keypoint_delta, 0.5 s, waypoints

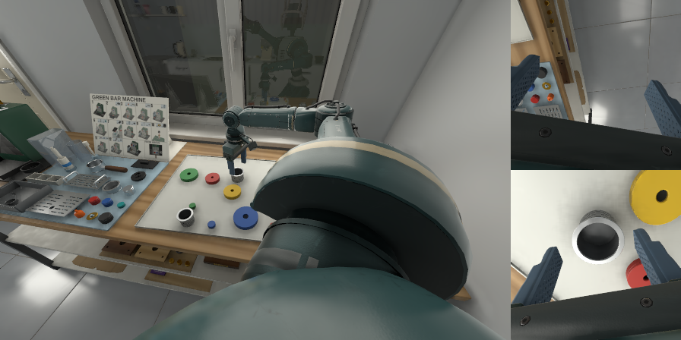R -71 437 545, 0 100 1, -48 1 -88, 75. L -405 165 114, 0 100 0, -50 0 -87, 110. Base. Head -60 40. Camera 517, 0 64 77, 100 0 0

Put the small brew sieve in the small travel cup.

R492526504502500498501500499 L500500500 B500500500
